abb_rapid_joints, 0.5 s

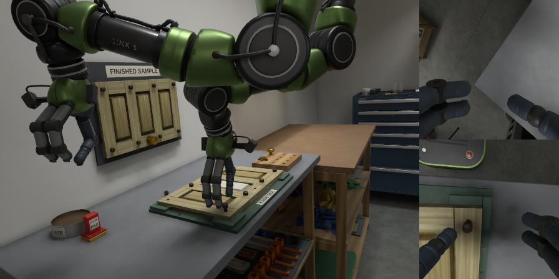R joints -60 18 66 -20 -108 -42, 333 170 71, -2 15 -99, -16 97 15, 74, tips 0 -46 146, 12 45 147, -12 45 147. L joints 28 9 103 19 -110 97, 452 438 212, -18 33 -93, 44 -81 -38, 36, tips 0 27 129, 12 -26 130, -12 -26 131. Torso joints 837. Base. Camera 3 678 320, 56 -81 -19, -83 -55 -9
T_ROB_R: MoveAbsJ [-60.1,18.5,65.6,-20.4,-107.9,-41.6], vmax, fine, tool0;
T_ROB_R: g_MoveTo 73.5;
T_ROB_R: Set_thumb [0.0,-45.8,145.6];
T_ROB_R: Set_index [11.5,44.7,146.5];
T_ROB_R: Set_middle [-11.5,44.9,146.7];
T_ROB_L: MoveAbsJ [27.8,9.1,102.8,19.1,-110.5,97.5], vmax, fine, tool0;
T_ROB_L: g_MoveTo 36.1;
T_ROB_L: Set_thumb [0.0,27.1,129.4];
T_ROB_L: Set_index [11.5,-26.0,130.1];
T_ROB_L: Set_middle [-11.5,-26.2,131.0];
Set_torso [836.6];
Set_base [0.0,0.0,0.0];

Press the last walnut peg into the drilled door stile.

T_ROB_R: MoveAbsJ [-63.2,25.3,50.0,-23.5,-102.5,-41.1], vmax, fine, tool0;
T_ROB_R: g_MoveTo 74.2;
T_ROB_R: Set_thumb [0.0,-45.9,145.6];
T_ROB_R: Set_index [11.5,45.2,146.5];
T_ROB_R: Set_middle [-11.5,44.6,146.2];
T_ROB_L: MoveAbsJ [27.7,9.1,102.8,19.1,-110.5,97.6], vmax, fine, tool0;
T_ROB_L: Set_thumb [0.0,26.9,129.3];
T_ROB_L: Set_index [11.5,-26.1,130.1];
T_ROB_L: Set_middle [-11.5,-25.8,130.8];
Set_base [0.0,0.1,0.0];
